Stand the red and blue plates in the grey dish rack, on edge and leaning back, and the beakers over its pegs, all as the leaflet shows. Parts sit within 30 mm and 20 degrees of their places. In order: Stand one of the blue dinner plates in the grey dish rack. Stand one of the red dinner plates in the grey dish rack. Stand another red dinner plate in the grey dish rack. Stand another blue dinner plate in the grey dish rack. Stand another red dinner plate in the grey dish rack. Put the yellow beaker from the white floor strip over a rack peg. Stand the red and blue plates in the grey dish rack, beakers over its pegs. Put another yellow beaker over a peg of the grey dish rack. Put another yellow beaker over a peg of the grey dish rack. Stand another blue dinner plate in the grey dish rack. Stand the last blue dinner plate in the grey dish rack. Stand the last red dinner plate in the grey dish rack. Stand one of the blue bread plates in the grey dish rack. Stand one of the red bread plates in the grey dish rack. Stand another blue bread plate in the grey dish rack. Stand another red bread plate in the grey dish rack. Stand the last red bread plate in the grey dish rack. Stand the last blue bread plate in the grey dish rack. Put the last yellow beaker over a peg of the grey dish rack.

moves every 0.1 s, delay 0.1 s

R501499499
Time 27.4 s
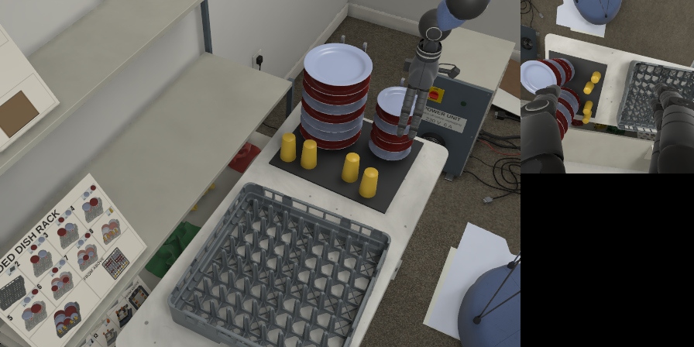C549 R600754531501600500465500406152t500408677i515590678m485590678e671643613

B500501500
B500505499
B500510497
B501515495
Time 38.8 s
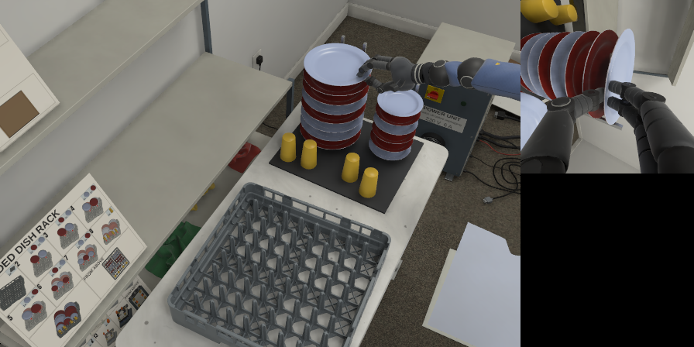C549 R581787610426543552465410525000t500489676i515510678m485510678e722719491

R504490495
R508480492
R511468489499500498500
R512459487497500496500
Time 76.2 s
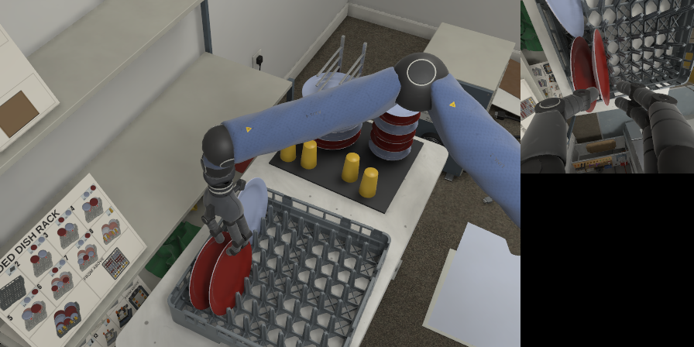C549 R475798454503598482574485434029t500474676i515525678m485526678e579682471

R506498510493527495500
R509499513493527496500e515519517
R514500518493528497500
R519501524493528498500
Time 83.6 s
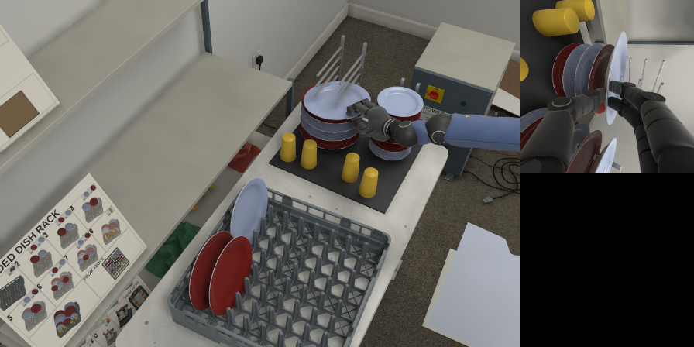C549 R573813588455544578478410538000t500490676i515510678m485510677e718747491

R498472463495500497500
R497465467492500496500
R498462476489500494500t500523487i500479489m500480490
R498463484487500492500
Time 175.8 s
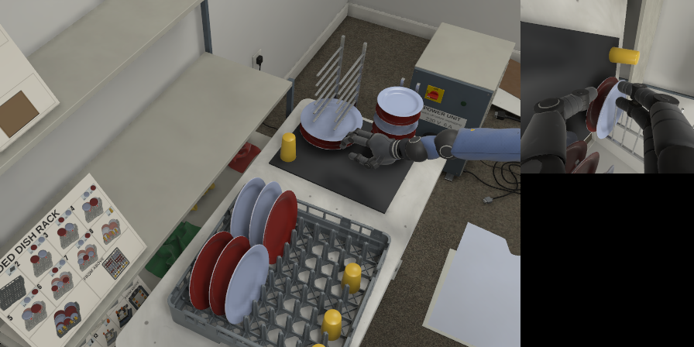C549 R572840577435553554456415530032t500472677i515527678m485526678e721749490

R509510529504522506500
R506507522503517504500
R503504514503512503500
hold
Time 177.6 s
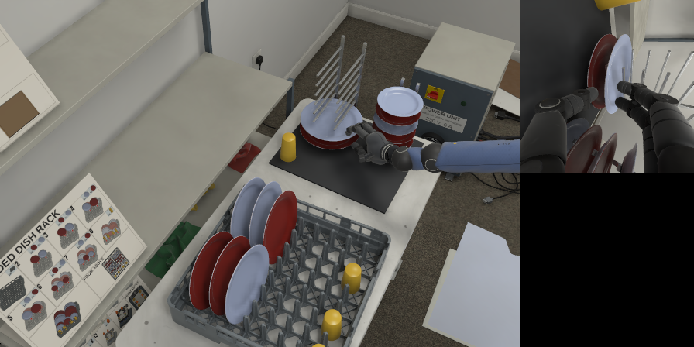C549 R577846595455544577477410538027t500475677i515525678m485524678e712758492

R492506512t500505500i500495500m500495500
R493505511t500505500i500495500m500495500
R494504509t500505500i500495500m500495500
R496502507t500505500i500495500m500495500e488504503
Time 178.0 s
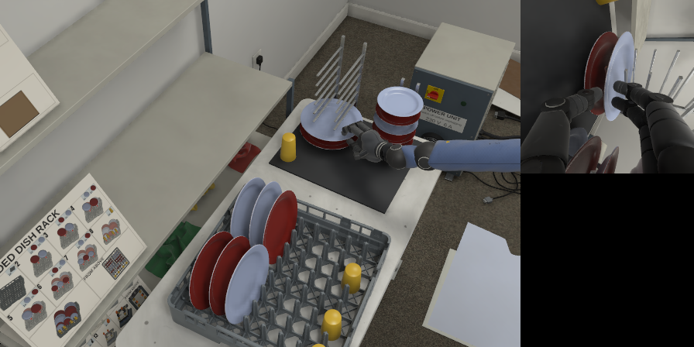C549 R573849600455545577477410538014t500481677i515519678m485518678e707760493

R497501504t500505500i500495500m500495500e490502503
Rt500505500i500495500m500495500
R499498499t500505500i500495500m500495500
Rt500505500i500495500m500495500
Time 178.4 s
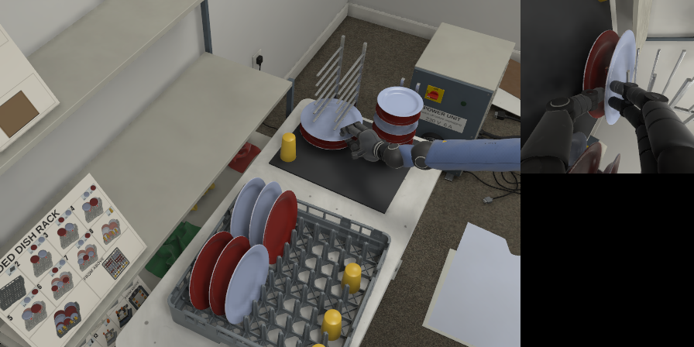C549 R572851602455545577477410538003t500487677i515513678m485512678e704761494

Rt500500499i500494500m500499500
Rt500510495i500493497m500492496
Rt500520490i500486493m500485493
Rt500528485i500481490m500480490
Ri500481490
hold
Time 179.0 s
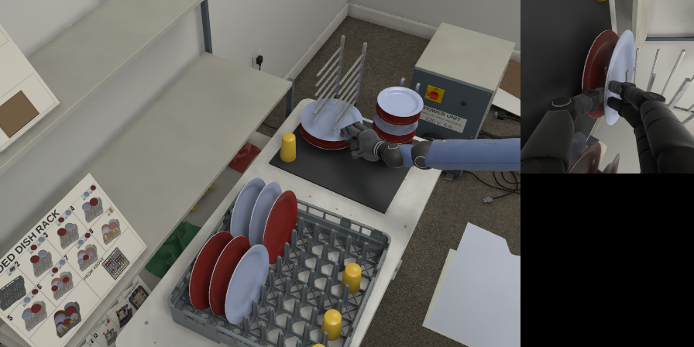C549 R572850602455544577477410538000t500489676i515510678m485510678e704761494

hold
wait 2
R501498498
hold
hold
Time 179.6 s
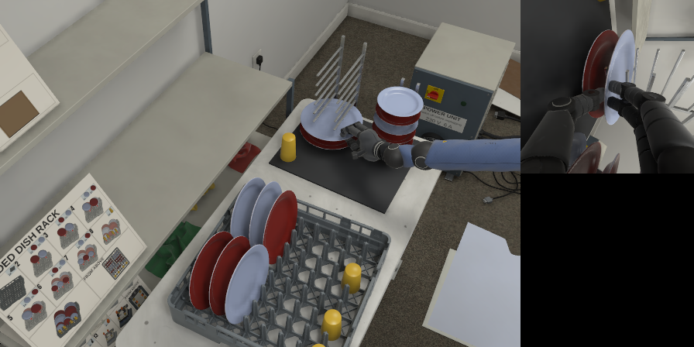C549 R573851602455544578478410538000t500489676i515510678m485510678e704761494

hold
R500493488
R500488477
R500483468
R500481463
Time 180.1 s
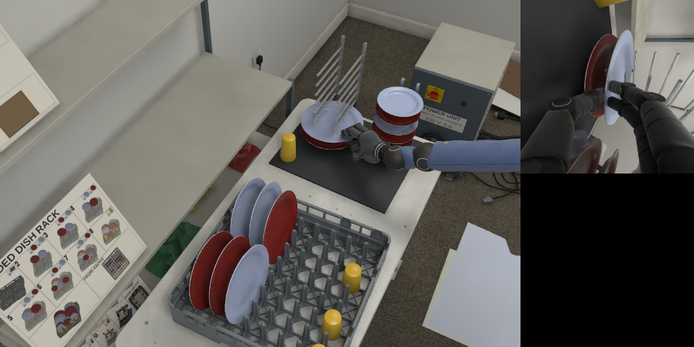C549 R573849597455544577478410538000t500489676i515510678m485510678e707760493

R499481461
R499479461499500499500e514489497
R498472463496500497500e514483498
R498465467492500496500t500524487i500479490e510479500
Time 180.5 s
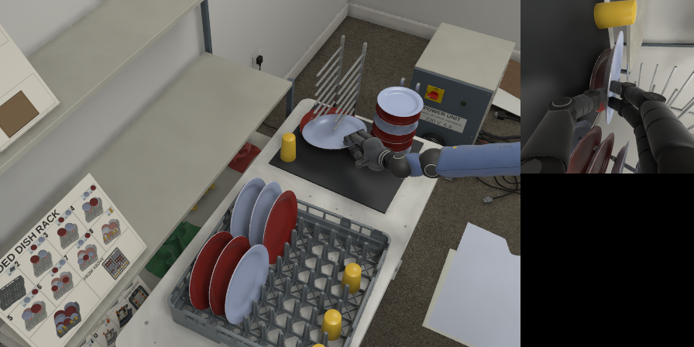C549 R573841582455545577477411539000t500490676i515510678m485510678e714756491

R498462475489500494500
R498462485487500493500
R498463490486500492500m500479490
R498461490485500491500
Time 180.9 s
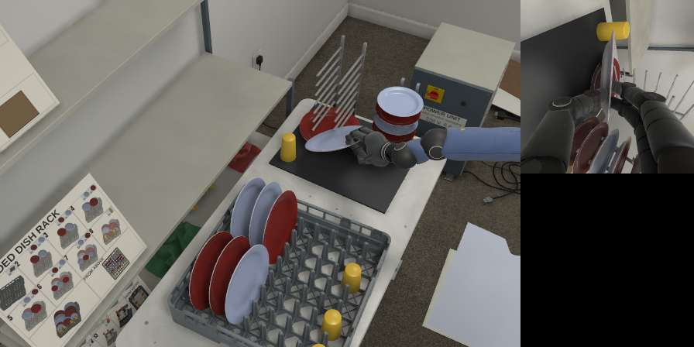C549 R572828571459558570471418550000t500491675i515510678m485510678e717748492

R498457489484499490500e475479513
R499454485484497490500e474477512
R498455471487489490500e487476508
R498459455490480491500
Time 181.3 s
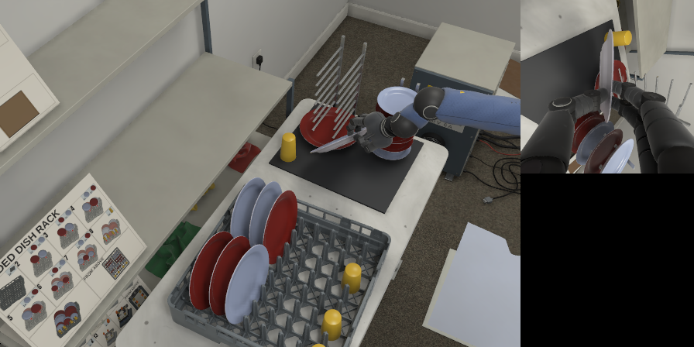C549 R572812566465576555460435564000t500491675i515511678m485510678e710739496

R498463447493474493500t500522489i500478489m500478489
R496466444495471495500
R491473443497470496500
R487478443498470495500
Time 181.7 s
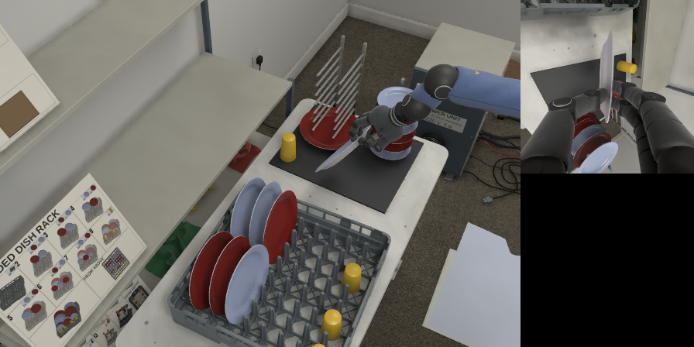C549 R571798545458584535434446551000t500491675i515511678m485510678e713732495

R482482443499470495500e493492503
R480485443500469495500
R479488444500469495500
R478491446500470495500
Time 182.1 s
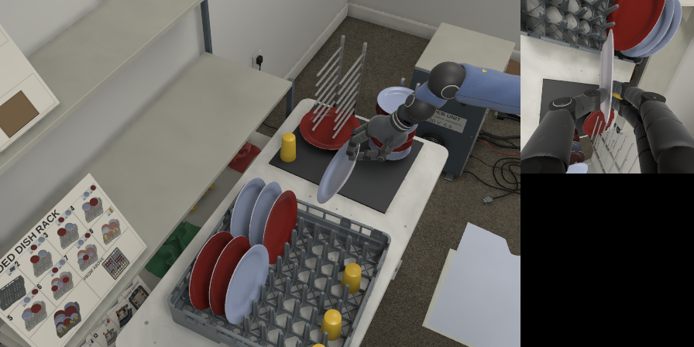C549 R565790521453587516415451518000t500491675i515510678m485511678e711729496

R476491447501470496500
R476492449501469496500
R476493450502469495500e464492510
R475494450502470495500e460488511
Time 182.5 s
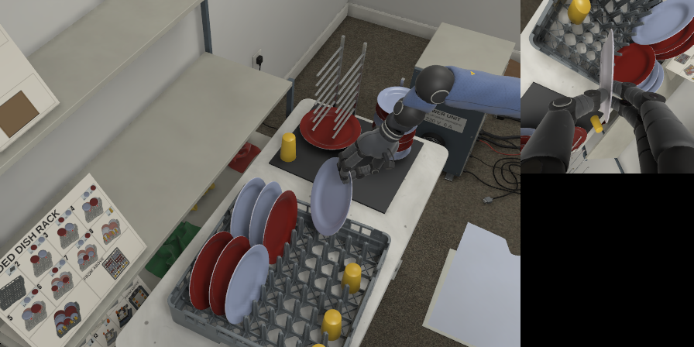C549 R557788499456590498412457479000t500491675i515510678m485510678e700728500

R474495450502470495500e458478510
R475496452502470495500e457465507
R474494454502470496500e457452504
R475496455503470496500e454452501
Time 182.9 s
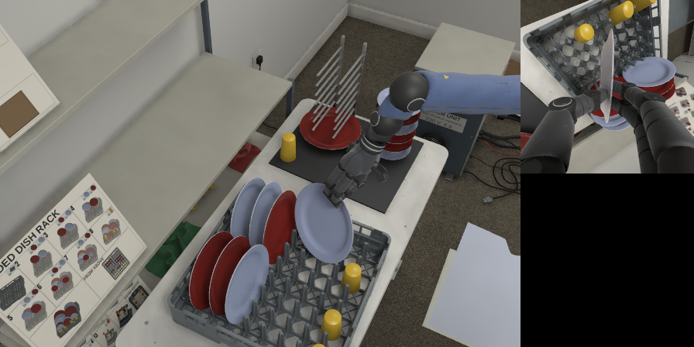C549 R547787479466593485427464442000t500491675i515510678m485510678e682718504

R474496457503470496500e449453498
R474496459503470497500e444459494
R473496462503470497500t500521489i500477488m500477488e443469493
R474496464504470498500e443468489
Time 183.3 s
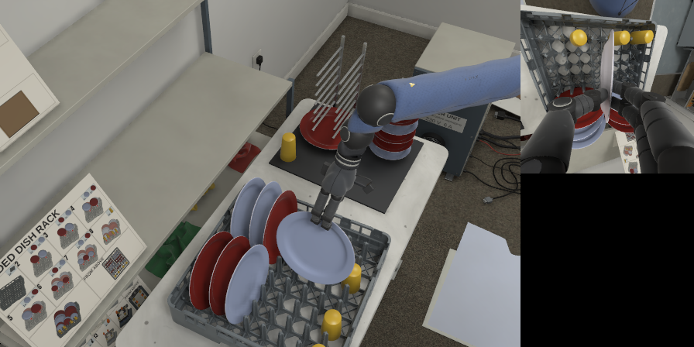C549 R536786461480595477457471415000t500491675i515510678m485510678e660698503

R473497467504470498500e444466486
R473496470504470498500e443470483
R472496473504471499500e446479483
R473497476505471499500e447482481
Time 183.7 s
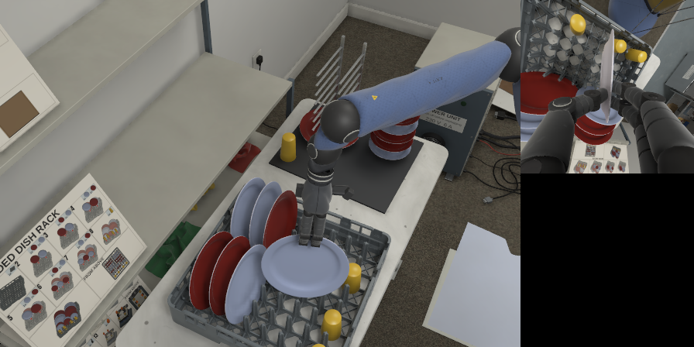C549 R526786448494597477497477403000t500491675i515510678m485510678e635684497

R473496479505471500500e449473475
R472497482505470500500e451465469
R472496486505470501500e455469469
R472496490505471501500e459479472
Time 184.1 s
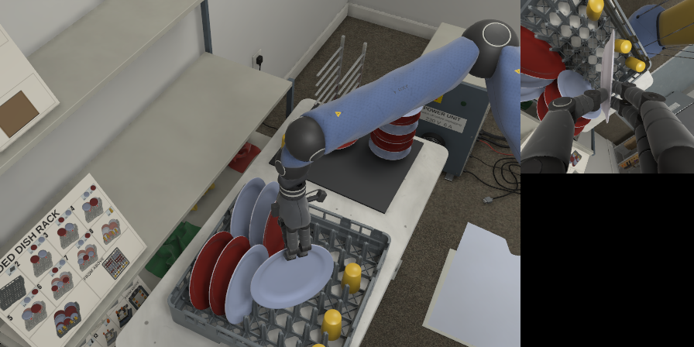C549 R514785439503598482538483409000t500491675i515510678m485510678e613672486

R472496494504471502500e463484474
R473497497504471502500
R475498500504473502500
R477497501504476502500
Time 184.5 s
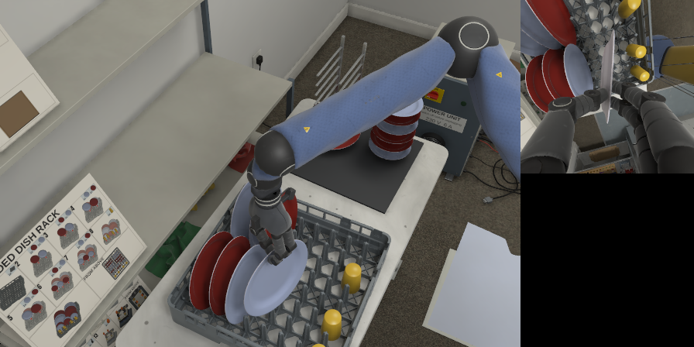C549 R503785437507599490573488433000t500491675i515510678m485510678e597664475

R483497502504482502500
R489497501503488502500
R495498500501494501500
Rt500520490i500477487
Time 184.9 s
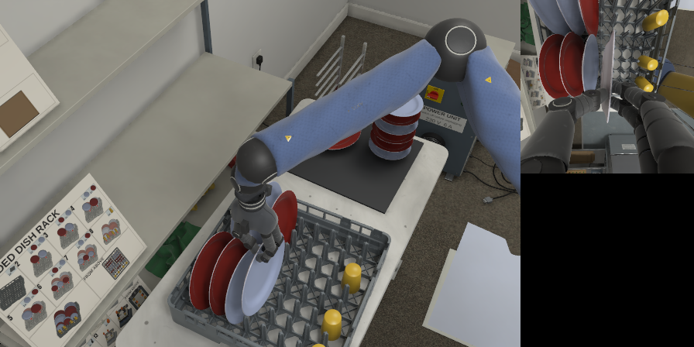C549 R495784438507600497589492455000t500491675i515510678m485510678e590661468

hold
hold
hold
hold
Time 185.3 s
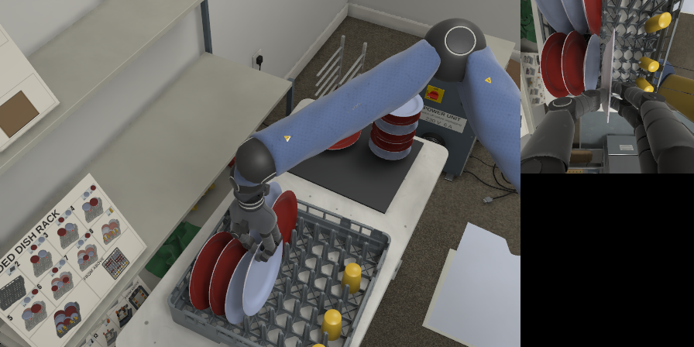C549 R495784438507600497590493457000t500491676i515510678m485510678e590661468

hold
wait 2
R500508498
R499518497501500501500
R500530496e492518505
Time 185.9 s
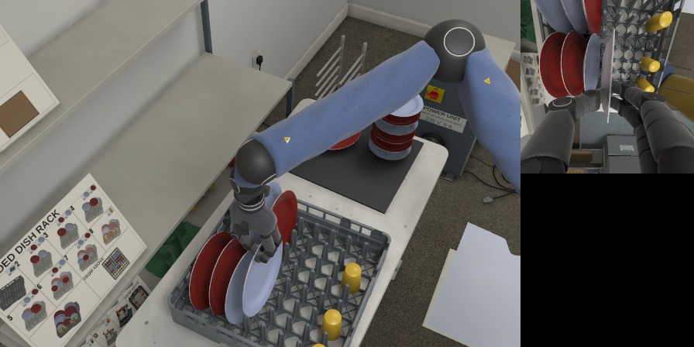C549 R495787438507600497590493456000t500491676i515510678m485510678e590661468

R501536497e491522506
R502540497e490526507
R502538497e491526507
R502529498e493521506
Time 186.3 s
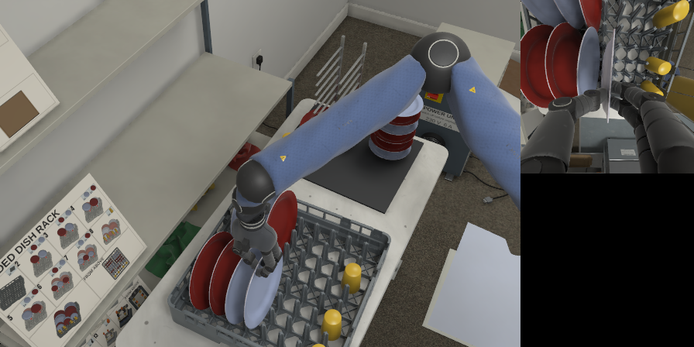C549 R495803438506600497590493456000t500491676i515510678m485510678e586670470

R501518498e495515504
R500508498e497509502
Re499505501
hold
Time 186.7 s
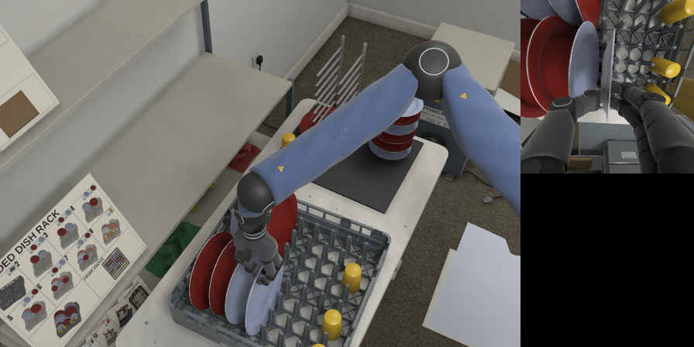C549 R495811437506600497590494456000t500491676i515510678m485510678e584676472

hold
Rt500515493i500483491m500482491
R501499498t500505498i500494497m500494497
R502498498t500499500i500501500m500501500
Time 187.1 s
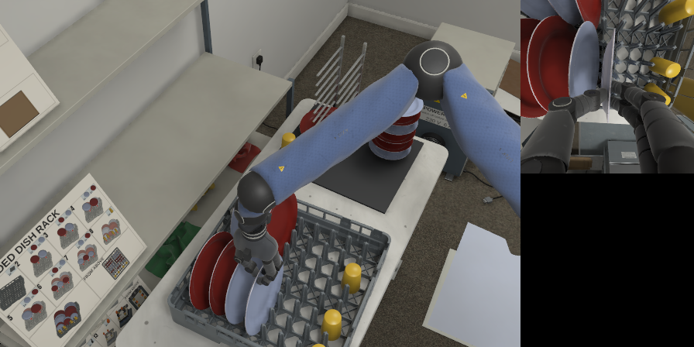C549 R495810437506600497590494456000t500490676i515510678m485510678e584676472

R502495498t500498500i500502500m500502500
R501485498500501500500t500497500i500503500m500503500
R501477499500502500500t500497500i500503500m500504500
R502473503498510499500t500488500i500511500m500511500
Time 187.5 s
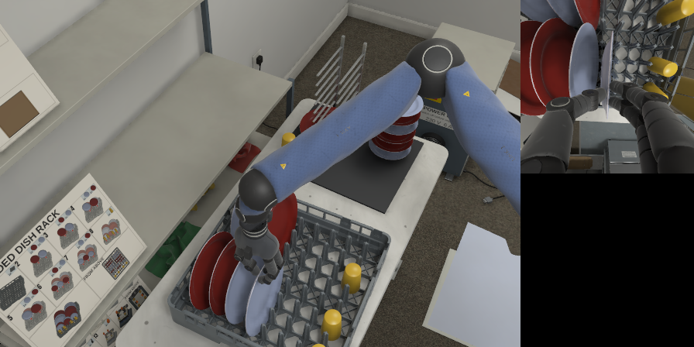C549 R496807437505600497589494456004t500487676i515513678m485513679e585675472

R505476508496518497500t500486501i500513500m500512500
R506483512495524496500i500510500e512504510
R507491513495527496500
R508497513495528496500t500498500
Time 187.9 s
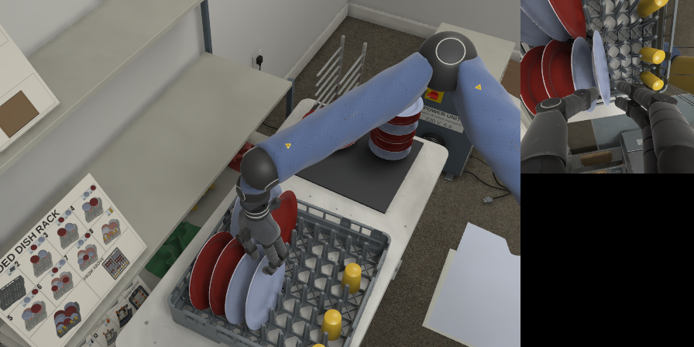C549 R498798441507599490574488434029t500474677i515525678m485525679e591673475

R510501515494528496500
R512504522494528497500
R517506529494528498500
R521509536494528500500
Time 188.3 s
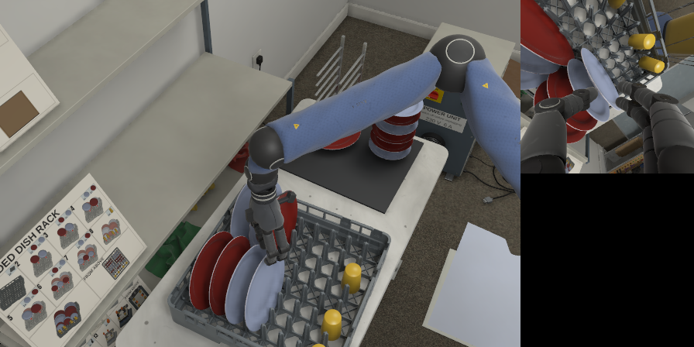C549 R502799449506598479540479411031t500473677i515526678m485526679e600680483

R524512541493528501500e550528529
R526514545493528502500
R526515548494528502500
R528516551494528503500
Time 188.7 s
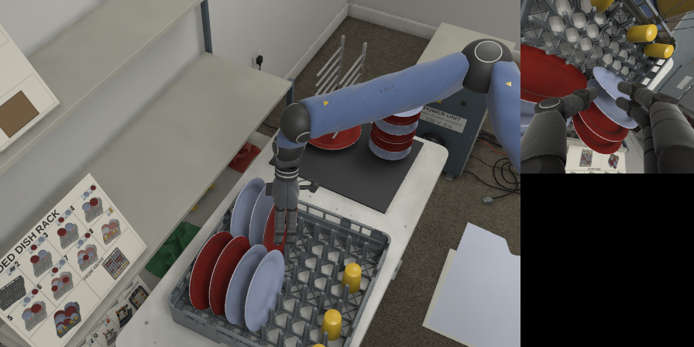C549 R512805468494595470502470405031t500472677i515526678m485526679e621691496

R529517552494528504500e563533518
R531518554494528504500e564532514
R531518555495528504500e562532510
R532520555495528505500e561533506
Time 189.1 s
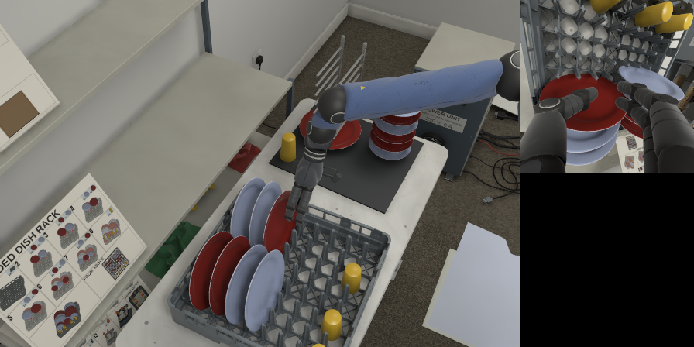C549 R524813490477592467466461415031t500472677i515526678m485526679e647704503

R532520556495528506500e559532502
R532520555495527506500e557530500
R531519555495528506500
R531519555496528506500
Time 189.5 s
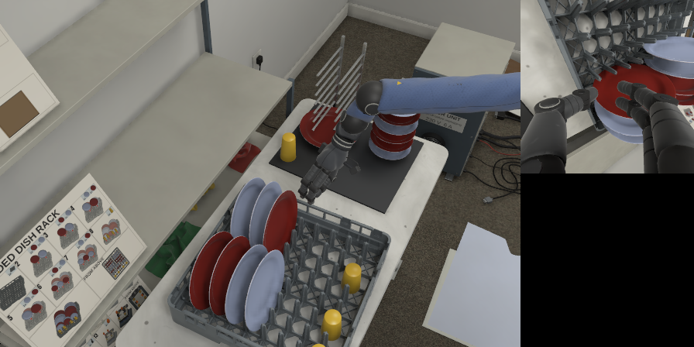C549 R536821515459587473439451438031t500472677i515526678m485526679e672717505

R530520554497528506500
R529519552497529507500e543526492
R528519550498529507500e538521491
R527519548499528507500
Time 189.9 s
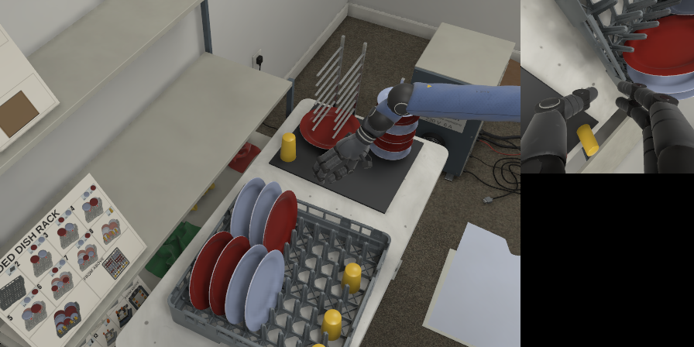C549 R549830538443582488424443470031t500472677i515526678m485526679e691728502

R525517547499528507500
R525518545500529507500
R523517544501529508500
R522517541501528508500e515517494
